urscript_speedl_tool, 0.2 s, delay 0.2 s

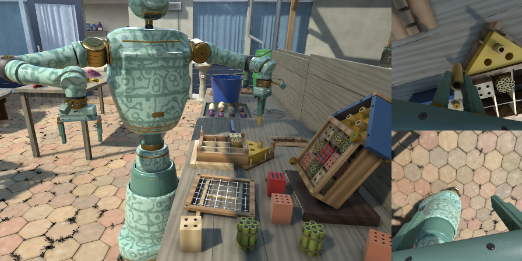R -401 350 867, -1 100 0, -98 -1 -19, 110. L 306 332 1178, -1 100 1, -58 1 -82, 19. Base. Camera 514, 0 34 94, 100 -1 0

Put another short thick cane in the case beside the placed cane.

speedl(in_tool([0.000, 0.000, 0.000, 0.00, 0.00, 0.00]), a=5) # right
rq_move(0) # right
speedl(in_tool([0.021, 0.095, 0.000, 0.00, 0.00, 0.00]), a=5) # left
rq_move(229) # left
set_base([0.000, 0.000, 0.00])
